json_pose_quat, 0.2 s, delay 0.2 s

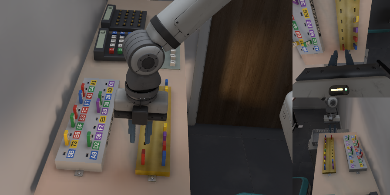R 564 199 70, 1 0 -100, -100 -6 -1, 23. Camera 498 773 636, 8 -78 -62, -99 -12 3
{"arm": {"position": [0.564, 0.199, 0.070], "rotation": [0.005, -0.727, 0.687, -0.001], "gripper": 0.023}}

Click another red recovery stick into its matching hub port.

{"arm": {"position": [0.555, 0.201, 0.047], "rotation": [0.004, -0.727, 0.687, 0.000]}}
